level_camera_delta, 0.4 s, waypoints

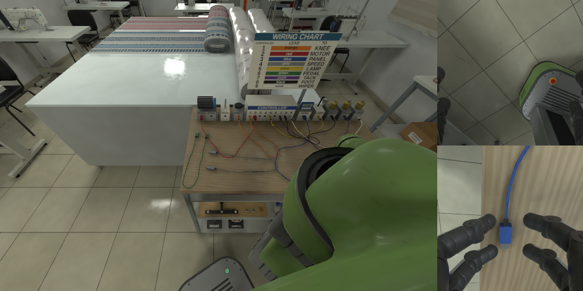R 426 662 373, 2 99 14, -14 -14 98, 26, tips 18 -21 146, 18 21 146, -18 21 146, -18 -22 146. L -566 693 -95, 0 100 0, 61 0 79, 126, tips 18 74 147, 18 -74 147, -18 -74 147, -18 74 147. Base. Head -30 50. Camera 719, 0 76 65, 100 0 0

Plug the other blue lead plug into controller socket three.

R494541500500509500501t500499500i500500500m500501500r500500500 L501500501500500500500 B500500500
